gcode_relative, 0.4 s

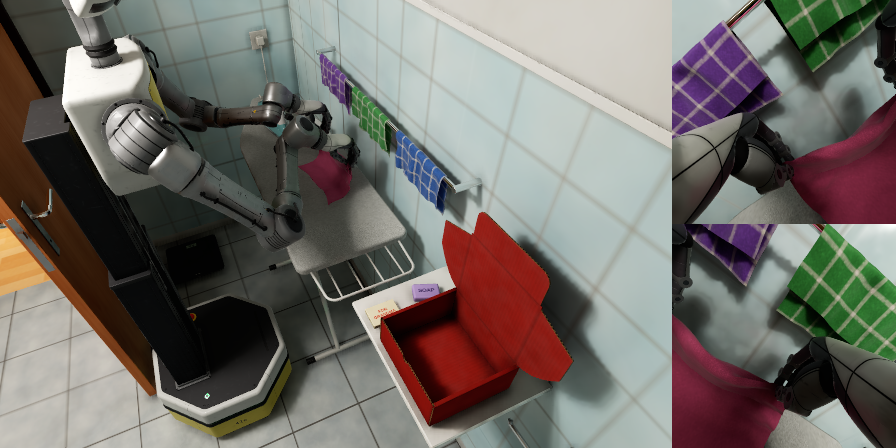R 633 11 136, 23 -1 -97, 97 -1 23, 0, tips 19 51 131, 25 63 135, 6 63 133, -11 60 131. L 634 228 139, 24 0 -97, -97 0 -24, 0, tips 18 -47 132, 25 -62 135, 6 -60 134, -11 -56 131. Base. Camera 183 -1079 999, 24 67 -70, 92 -39 -6

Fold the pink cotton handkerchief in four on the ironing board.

T1 G91 G1 X20.7 Y0.0 Z-20.7 A-0.3 B1.0 C0.0 S0.0
T2 G91 G1 X20.7 Y-0.1 Z-20.0 A0.1 B1.0 C0.0 S0.0
